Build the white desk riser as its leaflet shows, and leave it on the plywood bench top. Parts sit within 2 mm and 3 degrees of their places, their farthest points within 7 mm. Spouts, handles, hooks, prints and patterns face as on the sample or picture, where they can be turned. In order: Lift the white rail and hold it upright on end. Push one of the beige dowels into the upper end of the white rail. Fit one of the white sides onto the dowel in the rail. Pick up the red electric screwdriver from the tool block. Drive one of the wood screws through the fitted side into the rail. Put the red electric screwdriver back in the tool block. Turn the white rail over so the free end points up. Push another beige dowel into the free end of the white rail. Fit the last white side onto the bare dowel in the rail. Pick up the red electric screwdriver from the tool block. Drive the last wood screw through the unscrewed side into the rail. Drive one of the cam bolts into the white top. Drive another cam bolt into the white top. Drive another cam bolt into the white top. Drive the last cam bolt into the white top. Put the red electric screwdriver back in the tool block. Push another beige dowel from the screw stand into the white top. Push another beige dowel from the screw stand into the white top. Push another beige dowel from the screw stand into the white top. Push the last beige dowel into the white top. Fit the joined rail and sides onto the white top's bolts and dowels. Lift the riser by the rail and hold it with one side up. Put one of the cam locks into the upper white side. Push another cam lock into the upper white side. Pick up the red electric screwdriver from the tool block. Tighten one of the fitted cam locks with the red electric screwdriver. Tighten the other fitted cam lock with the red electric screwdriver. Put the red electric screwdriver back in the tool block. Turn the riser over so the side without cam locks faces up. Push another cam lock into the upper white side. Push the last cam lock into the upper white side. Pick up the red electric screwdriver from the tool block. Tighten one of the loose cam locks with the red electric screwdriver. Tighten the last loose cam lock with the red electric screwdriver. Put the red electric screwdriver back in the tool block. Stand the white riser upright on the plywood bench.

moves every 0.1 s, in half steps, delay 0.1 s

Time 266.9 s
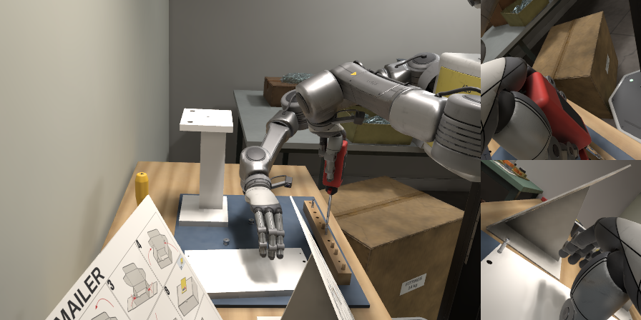C520 R527632464505588453511453413099t509493632i525609635m507608636r489609631e553580585 L564596497509600498461501408035t514476633i526424635m506424635r489453560e589542402

hold
hold
hold
Lt511452479
Lt511452479
